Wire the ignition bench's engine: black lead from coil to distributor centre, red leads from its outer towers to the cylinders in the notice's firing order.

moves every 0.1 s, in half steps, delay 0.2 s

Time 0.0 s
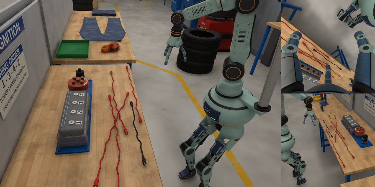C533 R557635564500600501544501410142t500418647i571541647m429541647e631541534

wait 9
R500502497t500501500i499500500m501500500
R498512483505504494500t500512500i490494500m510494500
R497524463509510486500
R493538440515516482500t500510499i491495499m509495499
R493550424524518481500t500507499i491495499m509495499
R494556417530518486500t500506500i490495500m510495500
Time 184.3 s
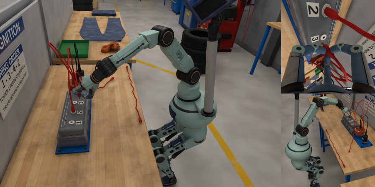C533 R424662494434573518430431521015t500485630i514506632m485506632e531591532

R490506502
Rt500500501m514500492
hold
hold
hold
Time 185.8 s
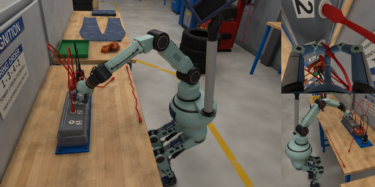C533 R418670495433572519431431520016t500484631i515506632m486506632e526596530

hold
R495506506
R491510511t500499500
R492508509
hold
Rt500500501
hold
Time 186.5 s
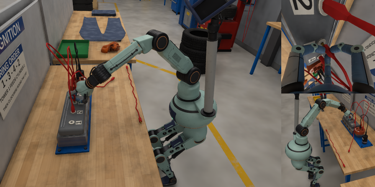C533 R417671497433572519431431520017t500483631i515506632m486506632e525597530

hold
hold
hold
hold
R501504498
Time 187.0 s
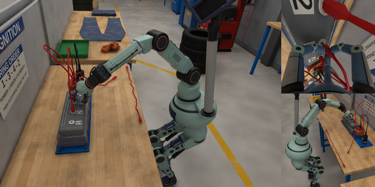C533 R417671497433572519431431520017t500483631i515507632m486506632e525597530

R503506497
R501510496
R500514497
R500518497
R500520500
R500518500t500504497i489494494m510494494
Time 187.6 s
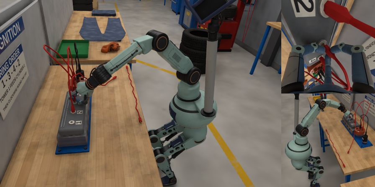C533 R417672496433572519431430520017t500483632i515508632m486508632e525597530

hold
hold
Rt500501499
Rm511495494
Ri489494493
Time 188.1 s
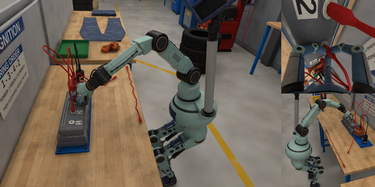C533 R417674496433572519431430520016t500485629i514508631m485508631e525597530

Ri494497497m506498497
R498506499i499500500m501500500
R498502499t500498500i502501500m498501500
R498500499t500495500i504502500m497502500
R500494500i503502500
R500488500
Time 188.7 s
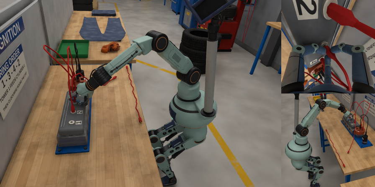C533 R417674496433572519431430520018t500484629i515508631m484508632e525598530

R500480500m499501500
R498476499
R500480500t500499501i501501500m499501500
R499490502t500498503i501501501m499501501
Rt500498503i501501501m499501501
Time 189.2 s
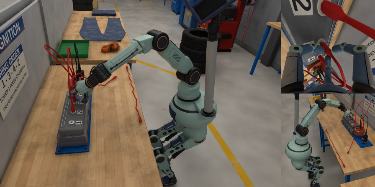C533 R417669496433572519431430519025t500480629i518510632m481510632e526596530

Rt500498502i501501501m499501501
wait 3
Rt500505500i496497500m504498500
hold
Ri496497500m505498500
Rt500503501i495498500m505498500
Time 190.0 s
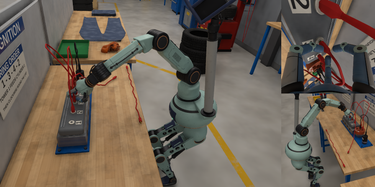C533 R417669496433572519431430520025t500480632i518510633m482510633e526596530

Rt500498500i495498500m504498500
Ri495498500m504497500
Ri495497500m500499500
R500500500i496497500
Rt500501500i499499499m501500499
